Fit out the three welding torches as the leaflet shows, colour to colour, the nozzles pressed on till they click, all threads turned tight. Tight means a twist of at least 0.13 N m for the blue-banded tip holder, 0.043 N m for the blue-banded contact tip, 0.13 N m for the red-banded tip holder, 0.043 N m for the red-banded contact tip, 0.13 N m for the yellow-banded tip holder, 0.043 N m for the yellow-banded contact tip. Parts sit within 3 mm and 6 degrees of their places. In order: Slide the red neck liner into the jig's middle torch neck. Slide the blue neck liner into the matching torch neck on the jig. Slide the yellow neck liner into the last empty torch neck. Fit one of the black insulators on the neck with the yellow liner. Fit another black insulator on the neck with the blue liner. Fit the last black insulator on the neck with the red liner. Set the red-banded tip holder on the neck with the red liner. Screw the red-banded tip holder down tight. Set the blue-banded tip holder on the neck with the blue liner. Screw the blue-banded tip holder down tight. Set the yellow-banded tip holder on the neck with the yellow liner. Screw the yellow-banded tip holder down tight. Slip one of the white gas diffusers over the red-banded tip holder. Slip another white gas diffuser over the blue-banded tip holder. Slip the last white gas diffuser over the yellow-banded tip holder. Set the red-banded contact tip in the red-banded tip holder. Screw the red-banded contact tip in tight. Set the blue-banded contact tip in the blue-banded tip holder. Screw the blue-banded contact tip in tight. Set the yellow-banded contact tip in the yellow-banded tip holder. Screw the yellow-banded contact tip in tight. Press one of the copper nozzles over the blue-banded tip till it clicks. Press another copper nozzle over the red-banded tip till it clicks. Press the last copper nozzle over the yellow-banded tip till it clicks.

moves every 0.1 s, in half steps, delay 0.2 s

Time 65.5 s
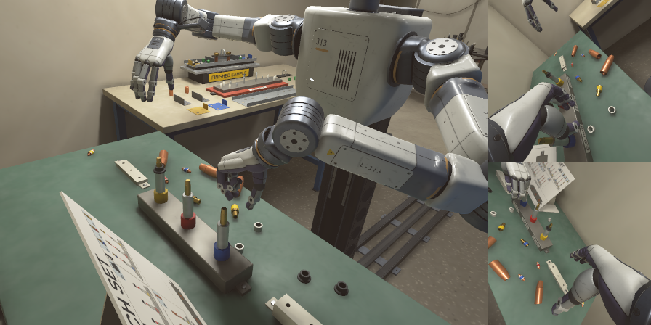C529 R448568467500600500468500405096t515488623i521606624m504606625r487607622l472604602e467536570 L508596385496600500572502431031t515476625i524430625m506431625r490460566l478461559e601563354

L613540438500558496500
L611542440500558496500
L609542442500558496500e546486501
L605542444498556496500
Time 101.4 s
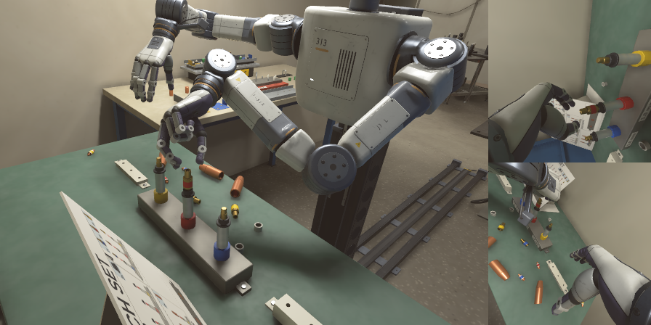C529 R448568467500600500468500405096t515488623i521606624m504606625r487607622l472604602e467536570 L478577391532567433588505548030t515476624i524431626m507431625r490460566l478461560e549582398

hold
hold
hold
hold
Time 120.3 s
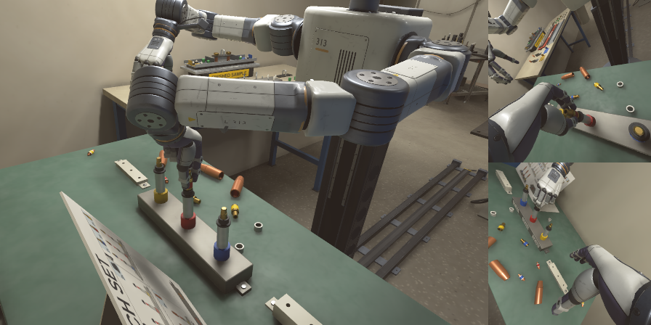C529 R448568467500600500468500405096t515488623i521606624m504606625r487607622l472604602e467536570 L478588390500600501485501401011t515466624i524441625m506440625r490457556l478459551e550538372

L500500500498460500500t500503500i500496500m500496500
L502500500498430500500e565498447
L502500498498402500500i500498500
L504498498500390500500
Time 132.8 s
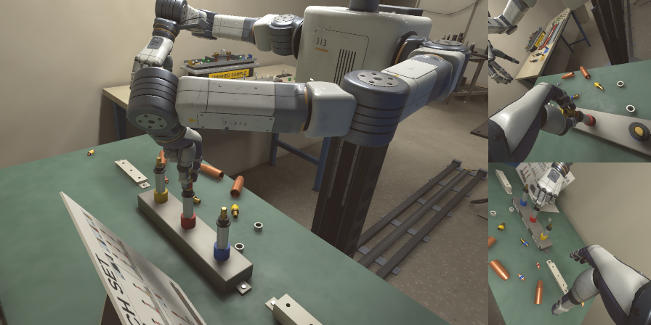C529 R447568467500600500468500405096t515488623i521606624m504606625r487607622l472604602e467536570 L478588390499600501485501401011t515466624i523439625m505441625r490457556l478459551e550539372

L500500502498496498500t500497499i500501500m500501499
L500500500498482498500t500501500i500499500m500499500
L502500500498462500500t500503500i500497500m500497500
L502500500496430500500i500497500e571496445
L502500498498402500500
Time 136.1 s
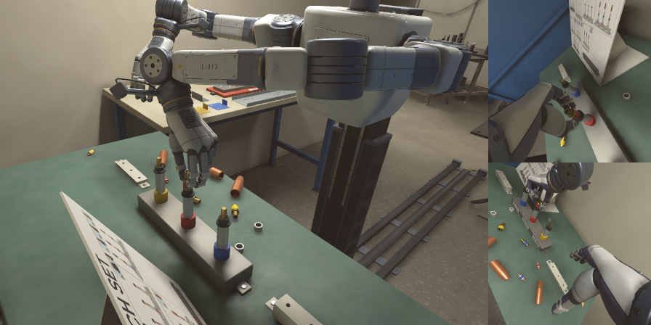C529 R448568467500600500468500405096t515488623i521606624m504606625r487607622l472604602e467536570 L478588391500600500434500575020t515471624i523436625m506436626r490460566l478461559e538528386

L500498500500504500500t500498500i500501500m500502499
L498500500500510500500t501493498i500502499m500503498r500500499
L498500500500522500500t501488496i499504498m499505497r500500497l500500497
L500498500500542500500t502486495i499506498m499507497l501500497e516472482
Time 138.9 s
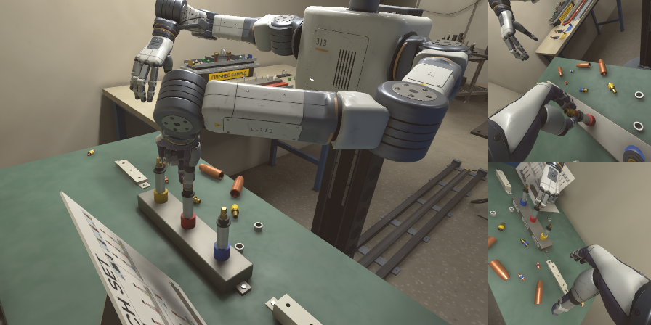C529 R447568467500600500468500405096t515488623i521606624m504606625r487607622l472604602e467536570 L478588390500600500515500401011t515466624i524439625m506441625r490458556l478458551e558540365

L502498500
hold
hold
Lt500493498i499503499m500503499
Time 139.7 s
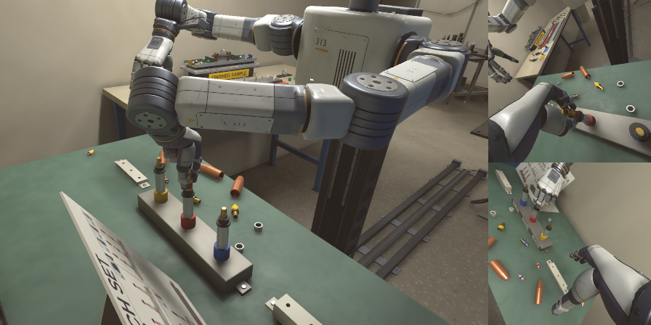C529 R447568467500600500468500405096t515488623i521606624m504606625r487607622l472604602e467536570 L478588390500600500487500401013t514468624i524439625m506441626r490458556l478458551e550540372

L502500498500404500500e589498436
L502502500500392500500m500498500r500501502l500501501
L502498500500390502500m500498500r500502506l500500503e589470448
L502498502502400502500l500500503e571452463
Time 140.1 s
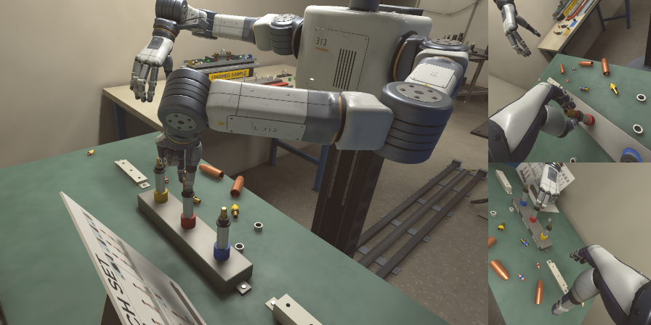C529 R448568467500600500468500405096t515488623i521606624m504606625r487607622l472604602e467535570 L478588390501600499539498408019t514470624i524436625m506437626r490458556l478458551e562540363

L502498502502410502500l500501503
L500500502500418502500t501501500r500500502l501503504
L500502502500422502500r500500502
L500500502500422502500r500500502l501501503e504474500
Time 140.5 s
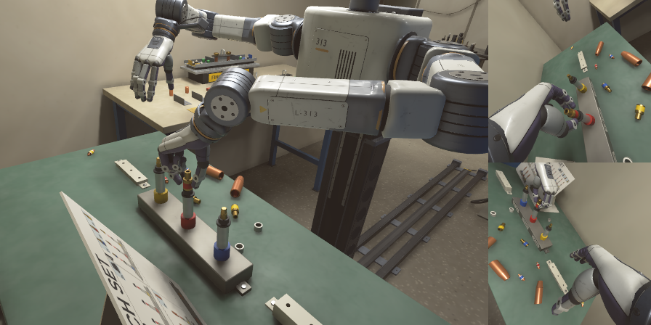C529 R448568467500600500468500405096t515488623i521606624m504606625r487607622l472604602e467536570 L478588390501600500588499453020t514470624i524436625m506436626r490460562l478459555e576532355

L500500502500422500500r500500502
L498500502500414500500r500500502l500500502
L498500500500408500500
L498500500500400500500l500500501
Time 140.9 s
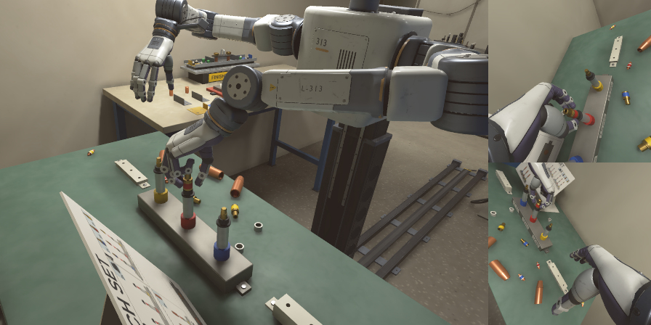C529 R448568467500600500468500405096t515488623i521606624m504606625r487607622l472604602e467536570 L479588390501600500600499506021t515471624i524436625m506436626r490460565l479461558e577526355

L498500500500392500500e427496539
L498500502500386500500
L498500502500384498500e413502558
L498500502500384498500
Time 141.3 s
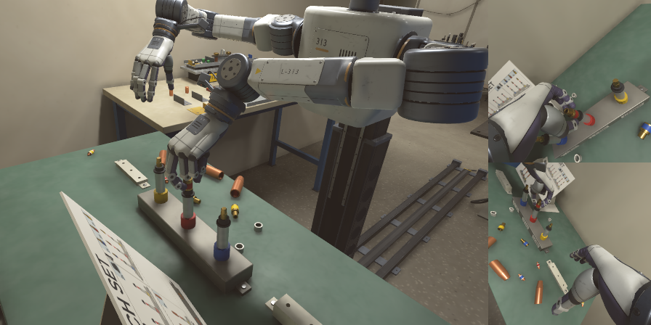C529 R448568467500600500468500405096t515488623i521606624m504606625r487607622l472604602e467536570 L478588390500600501572500570021t515471624i524436625m506436626r490460566l479461560e567525360

L498500500498384496500e417514570
L500502502500384496500e423504574
L500500502500384498500
L500500502500398498500e447516561
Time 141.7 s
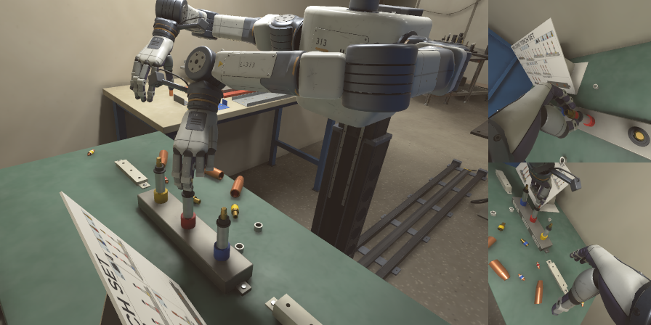C529 R448568467500600500468500405096t515488623i521606624m504606625r487607622l472604602e467536570 L478588390499600501499499600021t515471624i524436625m506436626r490460566l479461560e551527371

L500502500500416498500
L500500500500448498500e477504532
L502500500500476500500
hold
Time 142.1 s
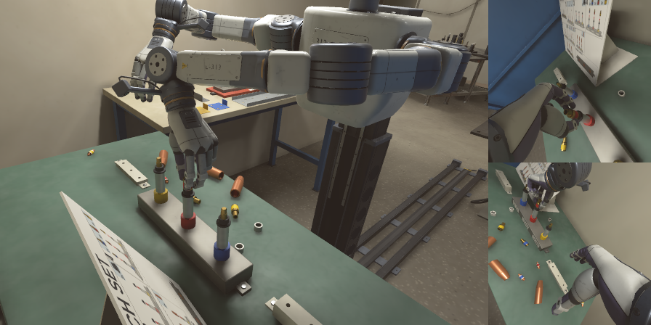C529 R447568467500600500468500405096t515488623i521606624m504606625r487607622l472604602e467536570 L478588390499600500438500578021t515471624i524436625m506436626r490460566l479461560e540529384

hold
Lt500498500i500502500m500503500
Lt500495500i500504500m500505500
L498500502500502500500i500504500m500505500
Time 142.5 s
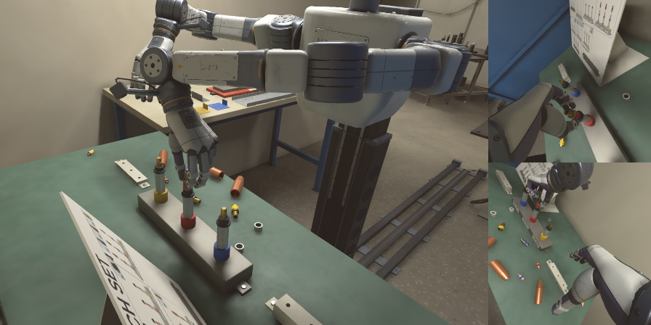C529 R448568467500600500468500405096t515488623i521606624m504606625r487607622l472604602e467536570 L478588390499600500434500575021t515471624i524436625m506436626r490460566l479461560e539529385

L500500502500506500500t500496500i500504500m500506500
L500500500500512500500t500501500m500501499
L500500500502518500500t500494498i499503499m500504498l500500499
L500500502500532500500t501486496i499506498m500506497r500500497l501500498e508482488
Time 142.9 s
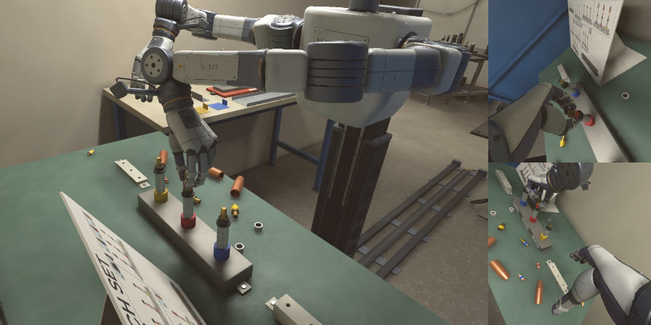C529 R448568467500600500468500405096t515488623i521606624m504606625r487607622l472604602e467536570 L478588390499600500436500577013t515468625i524439626m506440626r490460566l479461560e539529385

L500500502500546500500t501481494i498508497m500509496l501500497e514464484
L500500500500556500500t501483494i499509497r500500497
L500500500500562500500t501483494i498510497m500510496r500500497l501500497e527468471
L500500500500566500500r500500497
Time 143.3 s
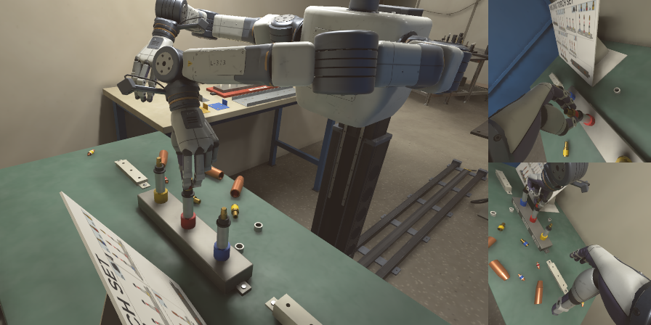C529 R448568467500600500468500405096t515488623i521606624m504606625r487607622l472604602e467536570 L478588391499600500457500590011t516465624i524439625m506440625r490460563l479461557e541525383

L500500500500566500500l500500498
L500500500500566500500r500500497l500500498
L500500500500566500500
L500500500500566500500r500499497l500499498
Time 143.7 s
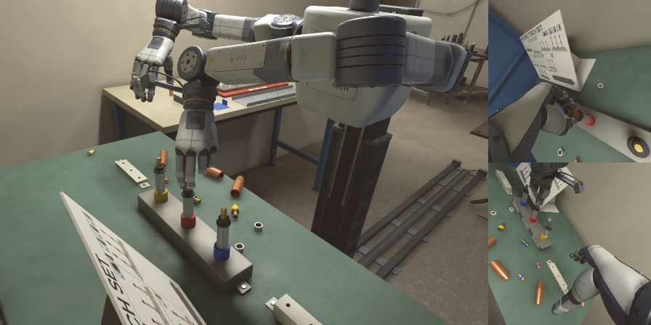C529 R448568467500600500468500405096t515488623i521606624m504606625r487607622l472604602e467536570 L478588390500600500502500600011t516466624i523440626m506441626r490460560l479461555e547520376

L500500500502566500500
L500500500502566500500
L500500500500566500500
L500500500500564500500t500483494r499499499l500499499
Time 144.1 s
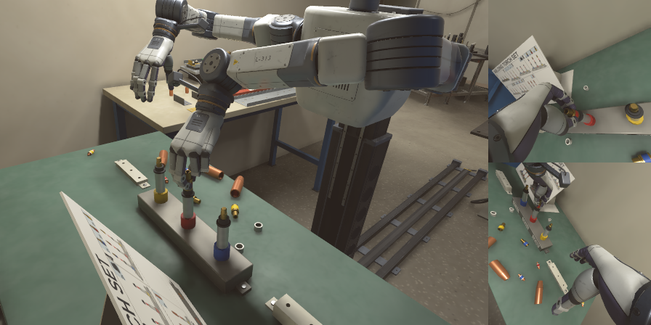C529 R448568467500600500468500405096t515488623i521606624m504606625r487607622l472604602e467536570 L478588390500600500547499588011t516466624i523440626m506441626r490460557l479460552e556518368

L500500500500564500500e549498469
L500500500502566500500
L500500502502566500500r500498499l500499499
L500500500502566502500e544504477
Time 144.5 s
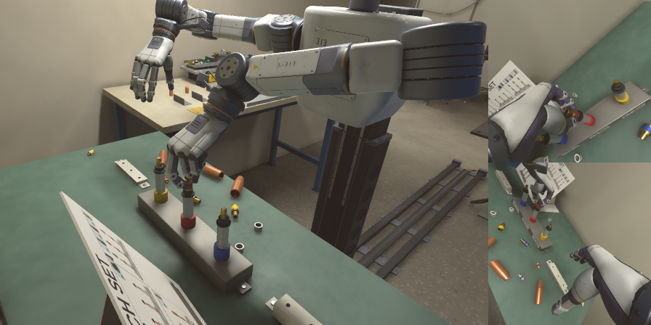C529 R448568467500600500468500405096t515488623i521606624m504606625r487607622l472604602e467536570 L478588390501600500581500558011t515466624i523440625m506441626r490459557l478459551e565519362

L500500500500566502500
L502500502500566500500
L500500502500566500500
L500500500500566500500
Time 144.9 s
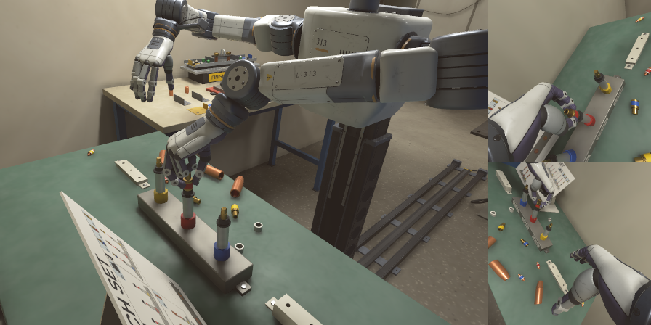C529 R448568467500600500468500405096t515488623i521606624m504606625r487607622l472604602e467536570 L478588390500600500599500515011t515466624i523440625m506441626r490457556l478458551e574519357

L500498500500566500500
L500498500500566500500
L500498500500568500500
L500500500500568500500
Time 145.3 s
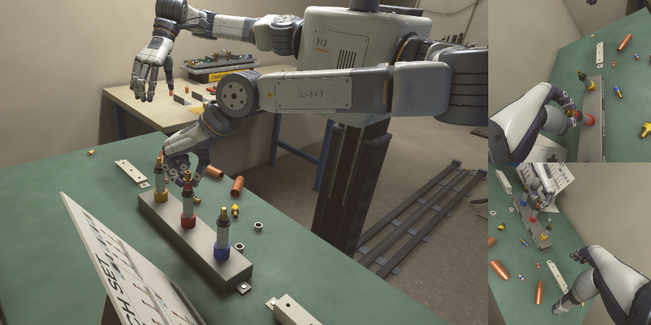C529 R448568467500600500468500405096t515488623i521606624m504606625r487607622l472604602e467536570 L478588390501600500595499470011t515466624i523440625m506441626r490457556l478458551e577523355

L500500500500568500500
L500498500500568500500e464530517
L500498500500566500500
L500498500500566502500
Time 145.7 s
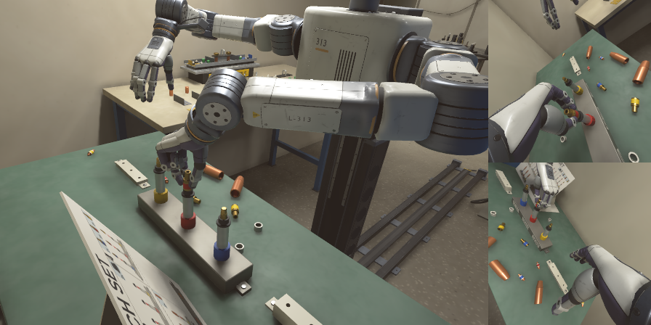C529 R448568467500600500468500405096t515488623i521606624m504606625r487607622l472604602e467536570 L478588390501600500571499430011t515466624i523440625m507441626r490457556l478458551e573533356

L500500500500566502500
L500500500500566500500e441506537
L500498500498566500500
L500498500498566500500
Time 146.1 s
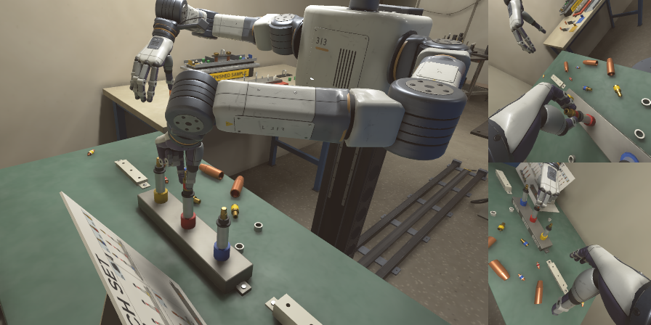C529 R447568467500600500468500405096t515488623i521606624m504606625r487607622l472604602e467535570 L478588390500600500532500405011t515466624i523440625m507441626r490457556l478458551e564538361

L500498500498562500500
L500498500500540498500
L500498500500518498500
hold
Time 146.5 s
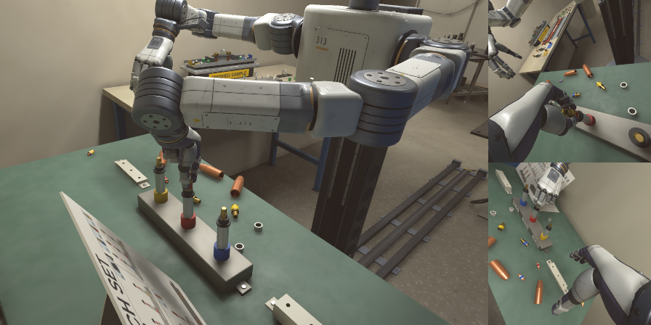C529 R447568467500600500468500405096t515488623i521606624m504606625r487607622l472604602e467535570 L478588390500600500488500401011t515466624i523440625m507441626r490457556l478458551e552538370

hold
hold
hold
hold
hold
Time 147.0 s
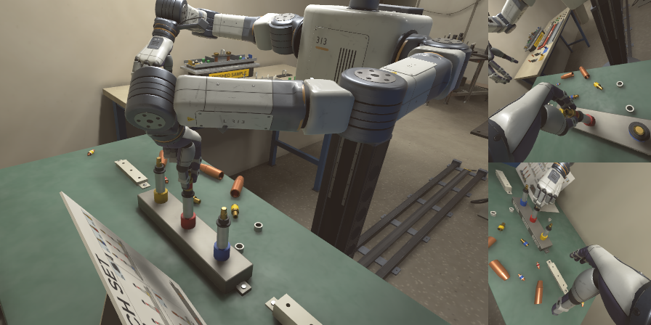C529 R447568467500600500468500405096t515488623i521606624m504606625r487607622l472604602e467535570 L478588390500600500485500401011t515466624i523440626m507441626r490457556l478458551e550538372

hold
L502498500t501491498i500505499m499505498
L502498500498498502500t500501500i500501500m500501500
L502498500500488502500t500502500i500498500m500498500
L502498498500476500500t500504500i499495500m501496500e526494477
L502500498500458500500t500504499i499494499m500493499r500501502l500501501
L500500500500442500500t500503500i500496500m500494499r500503503l501502505
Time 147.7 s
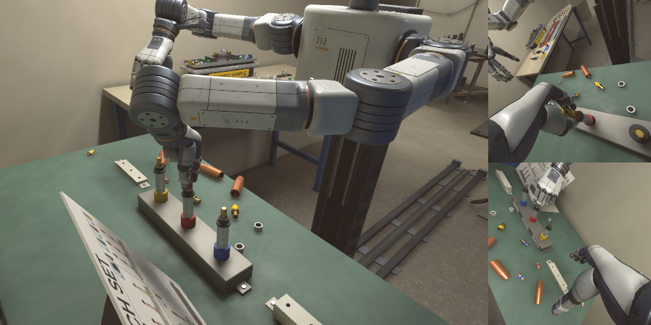C529 R447568467500600500468500405096t515488623i521606624m504606625r487607622l472604602e467535571 L478588390500600500490500400015t515469625i524439626m506439626r490457556l478458551e551538371

L500498500502434500500r500502506l500501504
L502498500502432500500m500499500r500501504l501502504
L502500502500432500500m500501500l501501504e563484463
L502500502500432500500r500500502l501501504
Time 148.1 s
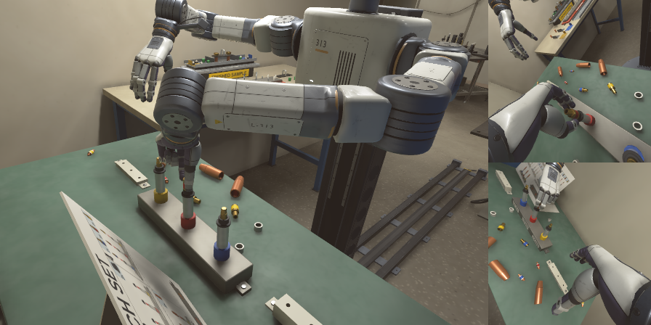C529 R448568467500600500468500405096t515488623i521606624m504606625r487607622l472604602e467536570 L478588390501600499530499405024t515472624i523434626m506433625r490460560l478460555e560537363

L500500502500430502500r500500502l500499503
L502500502500432502500r500500502l500500502
L500498500500432502500r500500502e536456485
L500500500502434500500r500500502
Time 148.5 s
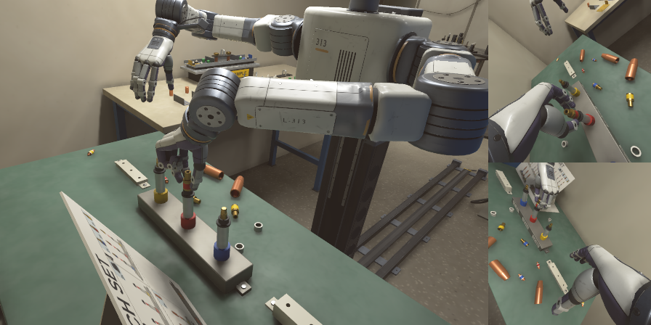C529 R448568467500600500468500405096t515488623i521606624m504606625r487607622l472604602e467536570 L478588390500600499571499429023t515472624i523434626m506434625r490460563l479461559e572534357

L500500502502442500500r500500502
L500502502500454500500
L500500500500474500500
hold
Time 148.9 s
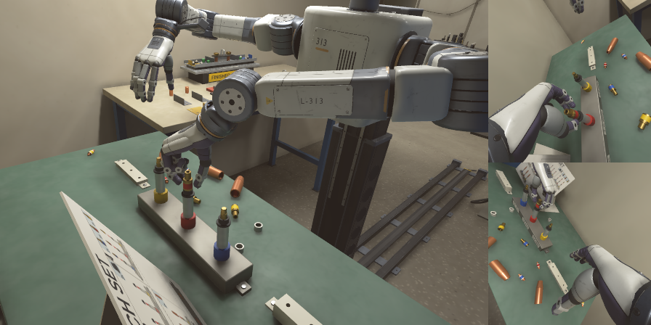C529 R448568467500600500468500405096t515488623i521606624m504606625r487607622l472604602e467536570 L478588390500600500594500465023t515472624i523434626m506434625r490460565l479461560e577525355

hold
hold
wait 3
L500502500500498500500
hold
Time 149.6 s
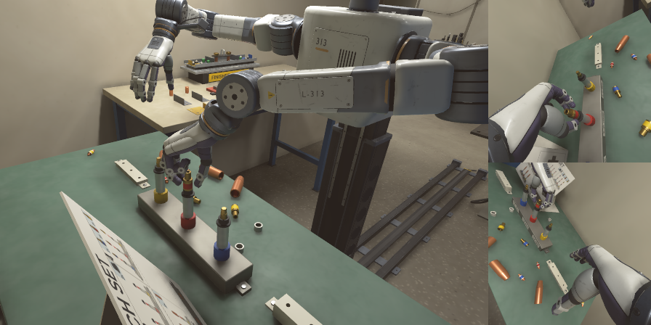C529 R448568467500600500468500405096t515488623i521606624m504606625r487607622l472604602e467536570 L478588390500600500596500473023t515472624i523434626m506434625r490460566l479461560e577523355

L500500502500500500500
hold
Lt500495500i500506500m500505500
hold
Lt500495500i500506500
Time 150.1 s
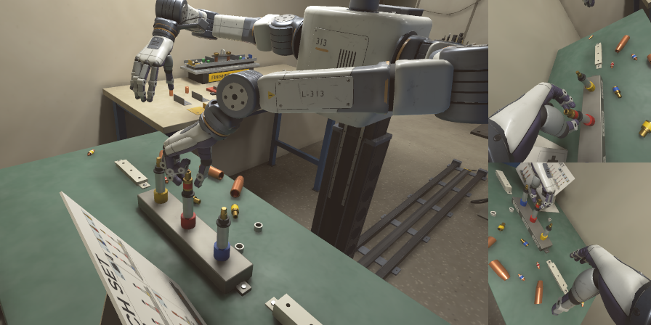C529 R448568467500600500468500405096t515488623i521606624m504606625r487607622l472604602e467536570 L478588390500600500596500473023t515472624i523434626m506434625r490460566l479461560e577523355

Lt500495500i500507500m500499500
Lt500499500i500502500m500501500
Lt501489497i499506498m500506498r500500499l500499499
Lt502481493i498509496m499510496r500500497l501500497
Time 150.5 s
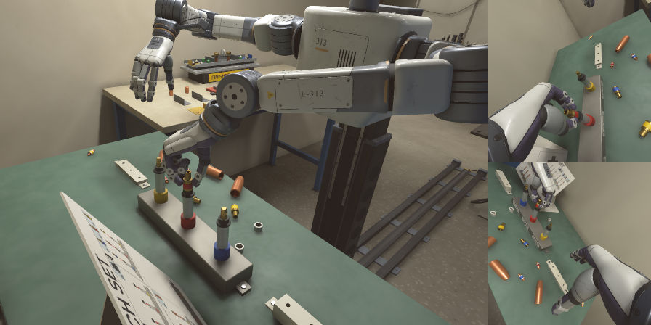C529 R447568467500600500468500405096t515488623i521606624m504606625r487607622l472604602e467536570 L478588390500600500596500473014t515468625i524440626m506437625r490460566l479461560e577523355

Lt502483494m499508497
Lt502482493i498509496m499509496r500500497l501499497
Li498509496r500500497l501499497
Lt501483493
Lr500500497l500500498
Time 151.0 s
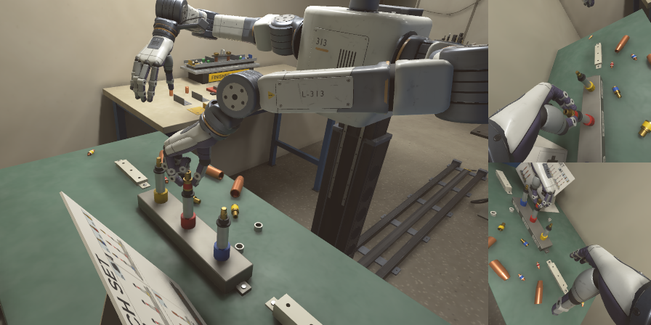C529 R448568467500600500468500405096t515488623i521606624m504606625r487607622l472604602e467536570 L478588390500600500596500473010t516465624i524441625m505439625r490460562l479460556e577523355

hold
L498498498500506500500r500499497l500500498
L498498498500510500500
L498498498500516500500t501481493i498510496l500499498
L498498498500522500500t501479492i498511496m500510496r499499498
L500498498500526500500t501476490i498513495m500511495e496514500
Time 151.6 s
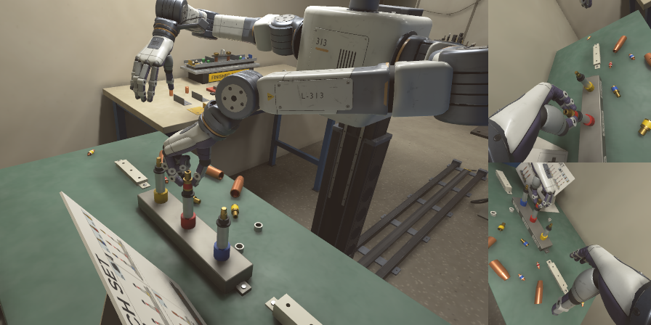C529 R448568467500600500468500405096t515488623i521606624m504606625r487607622l472604602e467536570 L478588390501600500595499470010t516465624i524441625m505439625r490459558l479460553e577523355

L500498500500526500500t501475489r499499499l500499499
L498498500500526500500t500475489r500498499
L498498500500526500500m500511495
L498498500500526500500
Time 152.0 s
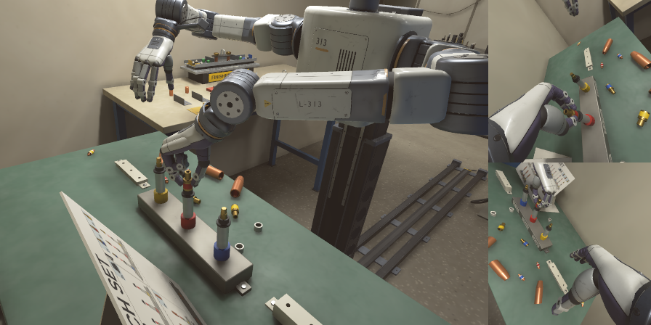C529 R447568467500600500468500405096t515488623i521606624m504606625r487607622l472604602e467536570 L478588390501600500589499455009t517465624i524442625m505440625r490458556l478459551e576526355

L498498500500524500500
L498498500500524500500
L498498500500526500500
L498498500500526500500
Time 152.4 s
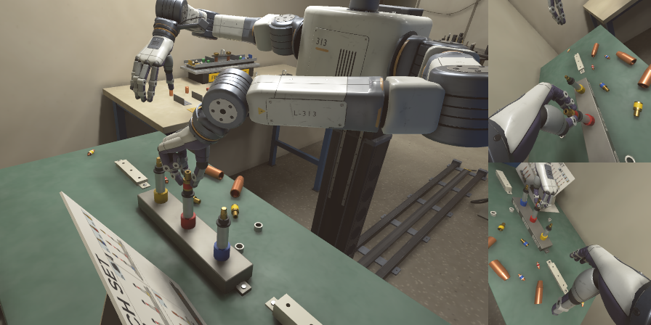C529 R448568467500600500468500405096t515488623i521606624m504606625r487607622l472604602e467536570 L478588390501600499580499440009t517465624i524442625m505440625r490457556l478458551e575530355

L498498500500526500500
L498498500500526500500
L498498500500526500500t498476490e484502508
L498498500500524500500
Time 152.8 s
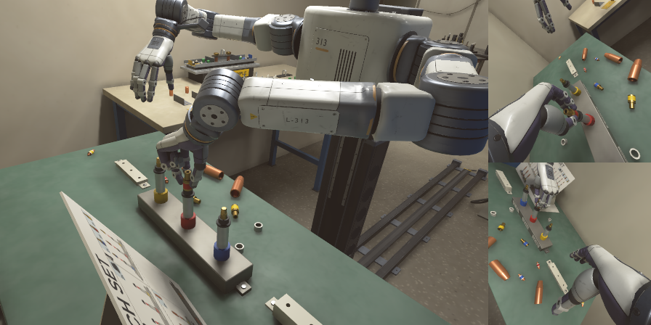C529 R448568467500600500468500405096t515488623i521606624m504606625r487607622l472604602e467536570 L478588390501600499568499427009t517465624i524442625m506440625r490457556l478458551e572534357

L498498502500526500500
L498498500500526500500
L498498500500526500500
L498498500500526500500
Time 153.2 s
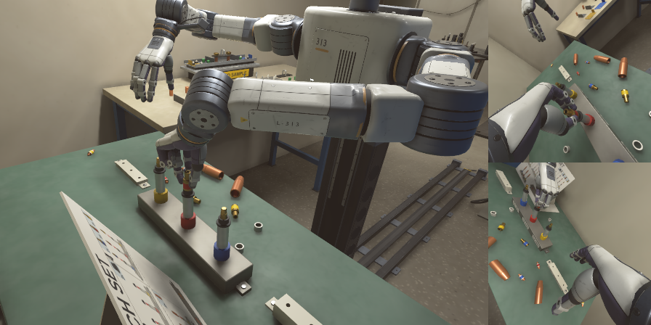C529 R448568467500600500468500405096t515488623i521606624m504606625r487607622l472604602e467536570 L478588390500600499554499416009t518465624i524442625m506440625r490457556l478458551e569535358

L498498500500526500500t495476490i497513495
L498498502500526500500
L496498502500524500500
L496498502500516500500
